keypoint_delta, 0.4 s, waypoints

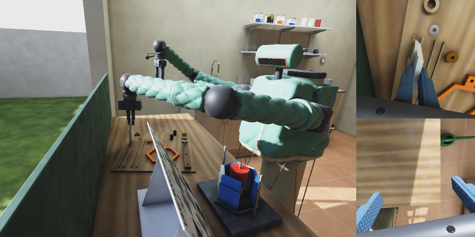R -126 169 1403, 0 100 0, -38 0 92, 110. L -234 354 958, 0 100 0, 100 0 3, 9. Camera 1344, 1 32 95, 100 -3 0

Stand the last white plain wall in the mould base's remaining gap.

R500500500501500500501500500 L500483500491500501509500501
